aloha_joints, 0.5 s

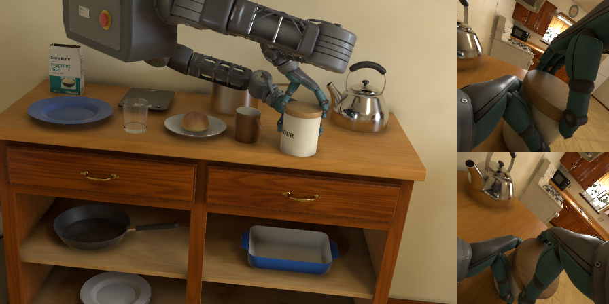R joints 71 54 -93 121 -141 98 -71, 470 -253 1036, -8 -5 -100, 74 -67 -2, 96, tips 12 -13 121, 21 110 120, 3 108 124, -14 108 121. L joints 43 -1 -69 58 100 -31 1, 473 -258 978, -49 -71 -51, -82 58 -1, 96, tips 14 19 119, 21 -106 124, 4 -103 126, -12 -101 121. Torso joints 502. Base. Camera -844 -1309 1595, 64 66 -39, 74 -67 8
[0.754, -0.020, -1.204, 1.008, 1.742, -0.547, 0.021, 1.00, 0.014, 0.019, 0.119, 0.021, -0.106, 0.124, 0.004, -0.103, 0.126, -0.012, -0.101, 0.121, 1.239, 0.942, -1.622, 2.105, -2.457, 1.703, -1.232, 1.00, 0.012, -0.013, 0.121, 0.021, 0.110, 0.120, 0.003, 0.108, 0.124, -0.014, 0.108, 0.121, 0.502, 0.000, 0.000, 0.000]

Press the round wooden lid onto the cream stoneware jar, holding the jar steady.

[0.762, -0.015, -1.215, 1.018, 1.732, -0.544, 0.046, 0.97, 0.016, 0.017, 0.120, 0.021, -0.103, 0.124, 0.003, -0.100, 0.126, -0.012, -0.101, 0.121, 1.247, 0.948, -1.624, 2.111, -2.454, 1.712, -1.243, 0.98, 0.015, -0.003, 0.123, 0.021, 0.106, 0.122, 0.004, 0.102, 0.125, -0.013, 0.106, 0.122, 0.500, 0.000, 0.000, 0.000]
